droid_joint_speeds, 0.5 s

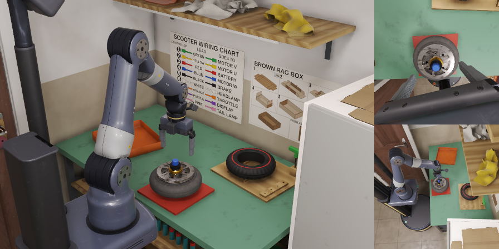R joints -15 26 102 0 52 0, 428 101 194, 0 0 -100, 26 -97 0, 110. Torso joints 552. Base. Camera -595 -1011 1060, 62 64 -45, 72 -70 -1

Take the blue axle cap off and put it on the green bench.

[-0.02, 0.13, 0.10, 0.00, -0.23, 0.03, 0.57, 0.000, 0.000, 0.000, 0.000]
